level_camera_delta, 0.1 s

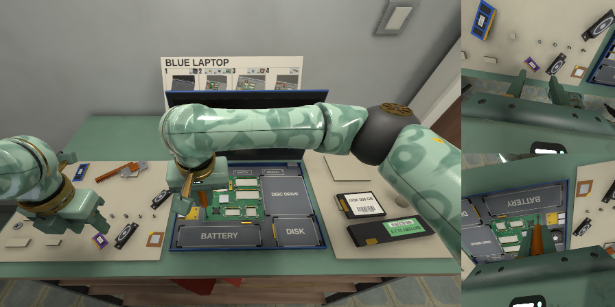R -61 408 234, 0 100 2, -100 0 -10, 16. L -300 427 178, 0 100 0, 100 0 -4, 47. Base. Head -1 47. Camera 509, 0 73 68, 100 0 0

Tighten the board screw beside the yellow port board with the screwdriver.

R500502500500560500494 L500500501 B500500500 E499500
